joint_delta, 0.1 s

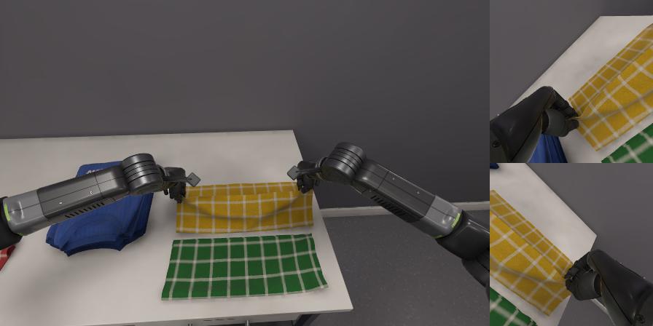R joints 45 46 -54 107 39 -73 42, 492 -204 947, -5 -1 -100, 99 14 -5, 0, tips 15 44 122, 21 55 126, 4 53 124, -13 49 122, -28 50 109. L joints 64 46 -81 106 41 -66 59, 490 167 938, -5 1 -100, -99 13 5, 0, tips 14 -37 125, 20 -52 126, 4 -48 126, -12 -47 122, -27 -49 109. Torso joints 390. Base. Head -3 45. Camera 74 -4 1485, 71 -4 -70, -5 -100 0

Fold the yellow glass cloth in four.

R509475495443511514473500t502510496i499489495m500498499r500500500l500500500 L501477495443523519471500t503477491i499512496m500507496r500499500l500500500 B500500500
